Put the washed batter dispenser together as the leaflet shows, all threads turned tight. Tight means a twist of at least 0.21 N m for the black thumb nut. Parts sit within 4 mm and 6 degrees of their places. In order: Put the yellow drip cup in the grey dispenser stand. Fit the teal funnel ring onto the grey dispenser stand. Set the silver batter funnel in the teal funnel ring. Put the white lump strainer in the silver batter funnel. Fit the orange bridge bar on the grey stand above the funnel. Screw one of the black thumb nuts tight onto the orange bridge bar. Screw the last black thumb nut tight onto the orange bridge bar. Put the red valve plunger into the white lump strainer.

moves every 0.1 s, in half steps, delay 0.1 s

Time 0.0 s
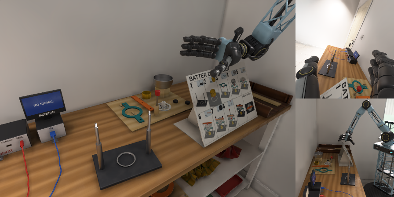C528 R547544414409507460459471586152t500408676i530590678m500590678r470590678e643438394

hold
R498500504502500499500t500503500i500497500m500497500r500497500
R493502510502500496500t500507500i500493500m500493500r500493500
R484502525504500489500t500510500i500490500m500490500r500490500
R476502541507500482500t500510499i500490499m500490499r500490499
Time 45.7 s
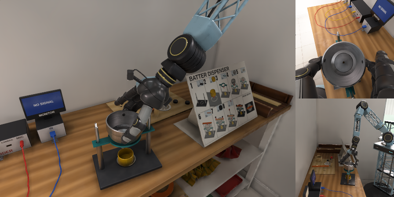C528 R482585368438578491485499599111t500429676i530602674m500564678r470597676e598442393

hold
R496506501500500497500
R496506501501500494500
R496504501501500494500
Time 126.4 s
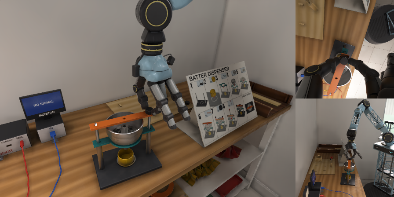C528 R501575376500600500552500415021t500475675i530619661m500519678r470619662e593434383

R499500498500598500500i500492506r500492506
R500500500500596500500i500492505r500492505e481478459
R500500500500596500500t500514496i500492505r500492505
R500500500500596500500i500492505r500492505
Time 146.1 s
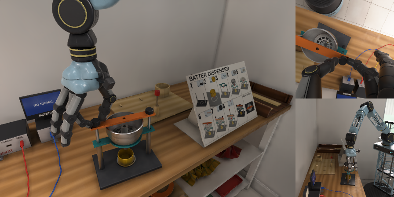C528 R460575357500600499419499441021t500471675i530595676m500515677r470594676e557441361

R500504503499598498500e488488464
R500504503502598499500
R502504503502598499500
R502504503500600500500
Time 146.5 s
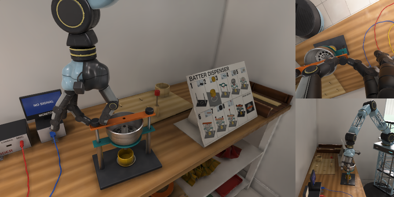C528 R459574358499600499401500510021t500471675i530595676m500515677r470594676e555438352

R504504502500600500500
R504504502500598497500e489494463
R506506501500598497500
R506504501499598498500
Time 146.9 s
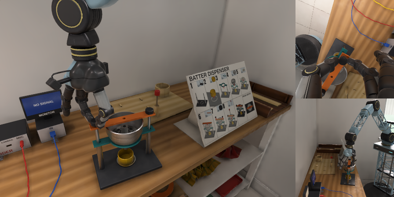C528 R460574359499600500433500574021t500471675i530595676m500516677r470594676e553436344

R506504501500598500500
R507506500502598499500
R507506500500598497500
R506506498500598497500
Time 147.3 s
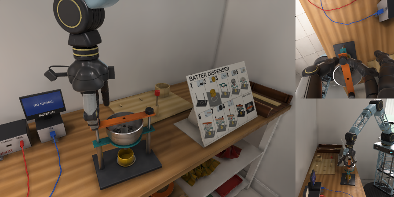C528 R460574359500600500500500600021t500471675i530595676m500516677r470594676e550435335

R508506497500598497500
R508506497502598499500e489500463
R506506495500598500500
R506506495500598500500
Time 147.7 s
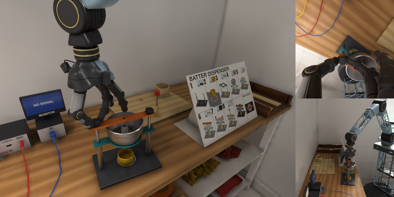C528 R461574359500600501566500575021t500471675i530595676m500516677r470594676e548435326

R506506495500596497500
R504506495500588497500
R504506495500572497500
R503506498500540500500
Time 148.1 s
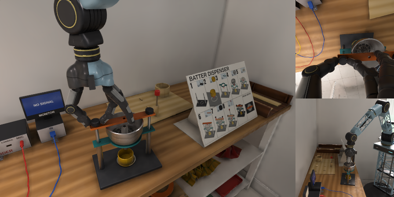C528 R462574358501600500598499520021t500471675i530595676m500515677r470594676e546436318

R503506498500512500500
hold
hold
R502504499t500509498m500487495
R502502499t500503500m500496499
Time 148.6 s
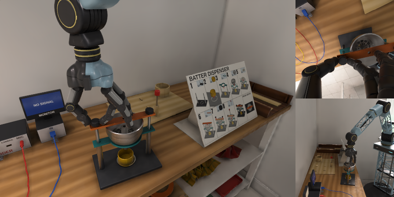C528 R462574358500600500599500514022t500470675i530595676m500515677r470594676e546436317

R502498499t500499500m500501500
R500496497499494498500
R498490497500470500500m500501500
R493486498498442501500t500500499
R496488501498420501500t500497500m500502500
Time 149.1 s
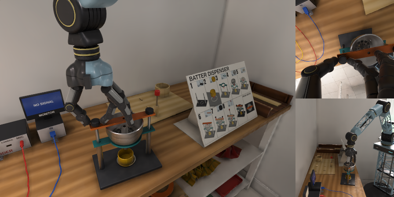C528 R462573358501600500597499523025t500469675i530595676m500517678r470594676e546435318

R497496502498410501500t500497500m500502499
R498502501498406501500t500499500e514496545
R498502501498404501500t500501500
R498500501498404501500t500502500
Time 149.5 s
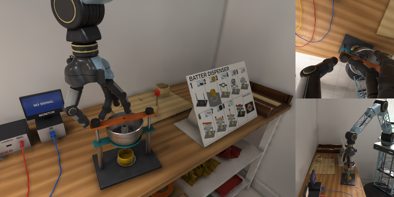C528 R461572358501600500564500577030t500467675i530595676m500520677r470594676e549434326

R497500500500404503500t500503500
R499500498500404503500t500503500
R500500500498406501500t500503500m500499500
R500500500500406500500m500498500
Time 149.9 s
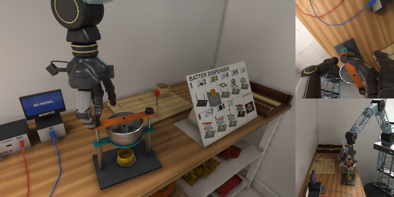C528 R461572358500600500489500599028t500470675i530595676m500521677r470594676e552434336

R500500500500404500500
R499500498498404501500t500501500m500498499e512506546
R499502498498406501500m500497499
R500502500500406500500
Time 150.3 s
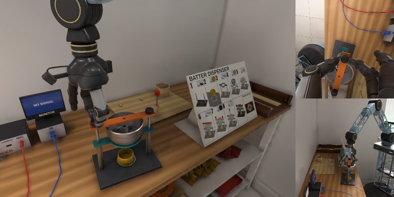C528 R460572358500600500433500574026t500471675i530595676m500521678r470594676e554435342

R500500497500404500500
R500500497498404501500
R500502500498406501500
R500502500500406500500m500498500e509514546
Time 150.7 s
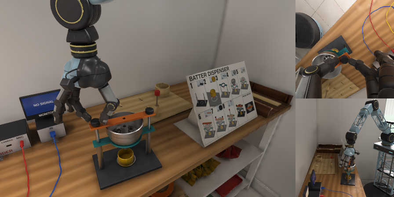C528 R460572358500600500400500503025t500472675i530595676m500520677r470594676e556437352

R502500499500406500500m500498500
R501500502500404500500
R502500499500404500500
R500502497500406500500
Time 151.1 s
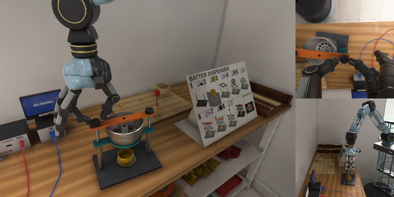C528 R460572357500600500423500437024t500472675i530595676m500519677r470594676e558440361

R500500500500406500500
R501500502500404500500
R501500502498404501500m500500501e512526549
R503500500498406501500m500501500
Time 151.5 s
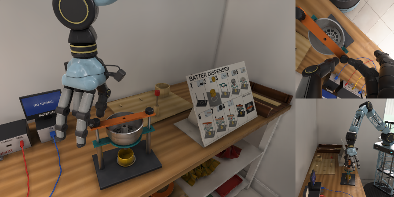C528 R461573357500600500483500402024t500472675i530595676m500519677r470594676e560444370

R503502500500406500500
R500500500500404500500
R500502500500406500500
R501502502500408500500i500507497m500502500r500507497e508532544
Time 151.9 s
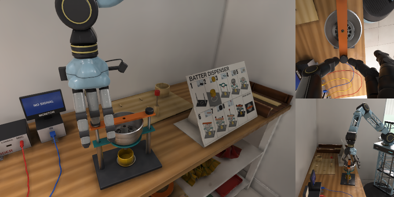C528 R461573357501600500551499414025t500472675i530595676m500520677r470594676e562450379

R500504500500410500500
R500508503498418501500t500499500i500511494m500503500r500511494
R501508502498430501500i500512493m500505501r500513493
R502506499500458500500i500510494r500510494
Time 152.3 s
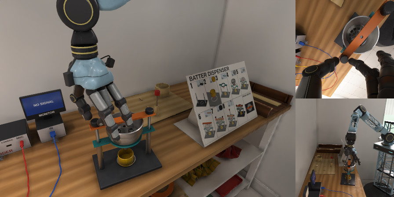C528 R461574358501600499592499461028t500471675i530604672m500522677r470604672e563457387

R499502498t500499501i500510493m500505501r500510493
Ri500510492m500503500r500510492
Ri500510492r500510492
Rt500501501i500509493m500497500r500509493
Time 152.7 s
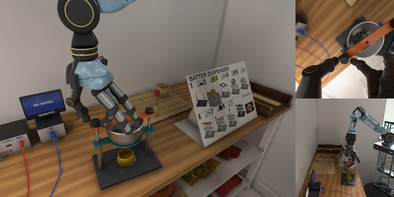C528 R461575358501600500596499473034t500470676i530617663m500527678r470617663e563457387

R500502500t500504500m500495500
Rt500505500m500495500
Rt500506500m500495500
R502500499500504500500t500505500m500495500
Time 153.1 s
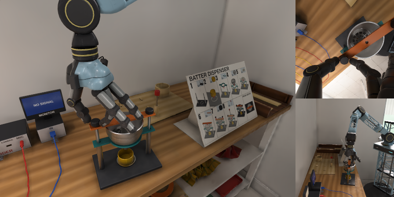C528 R461575358501600500596499473026t500473676i530624657m500523678r470625657e563457387

R502500499500528500500t500502499m500496499
R502502499500556500500t500507497i500495504m500489496r500497502
R500502497500578500500t500512495i500493506m500483493r500493506e497476472
R502500499500588500500t500514495i500492506m500481492r500493506
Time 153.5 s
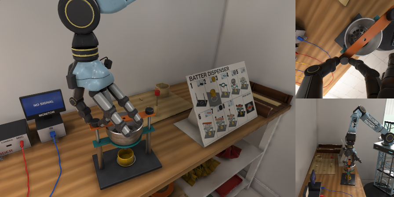C528 R461575357500600500585499447022t500474676i530622659m500520678r470622659e562454383

R500500500500590500500t500515495i500492506r500492506
R500498497500592500500i500492506r500492506
R499498498500592500500i500492505r500492506
R502500499499594498500t500514495i500492505r500492505e491478464
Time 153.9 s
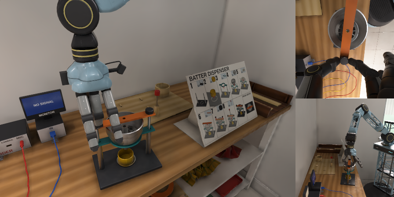C528 R461575357500600500532500405021t500475676i530612667m500519677r470613666e561447374

R502498499500594497500i500492505r500492505
R502500499502594499500i500492505
R500498497500596500500i500492505r500494503
R502498499500596500500i500492504r500495503
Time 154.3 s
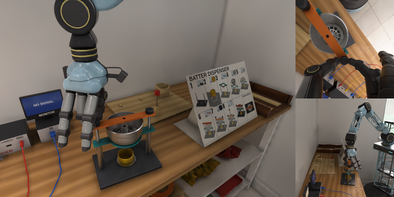C528 R460575358500600500463500407021t500475676i530602673m500519677r470605672e559443366

R502500499499596498500r500495503e491484464
R500498497499594498500r500496502
R502498499500594500500i500498501r500498501
R502498499502596499500
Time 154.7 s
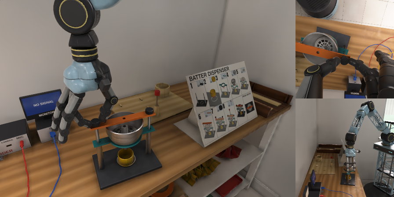C528 R460575358500600499411500453021t500475675i530596676m500520677r470599675e557439358

R502498499502596499500m500481493r500499500
R502498499499596498500
R502498499500596500500e491492464
R500500497502594499500r500497501
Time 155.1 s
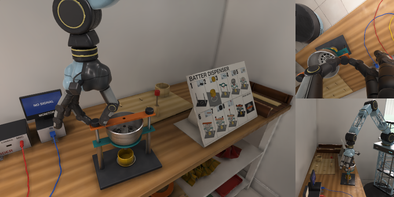C528 R460575358500600499403500523021t500476675i530595676m500521678r470597675e554437349

R500498497500594497500
R502498499499596498500
R502498499500596500500
R502498499502594499500
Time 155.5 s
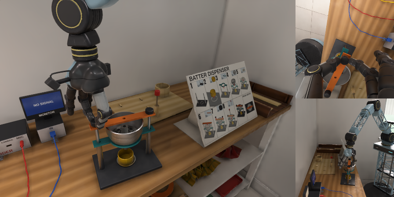C528 R460575358500600499435501576021t500476675i530595676m500520678r470595676e553436343

R502498499500594497500
R502498499500596500500
R502498499500596500500e492498466
R502498499502596499500
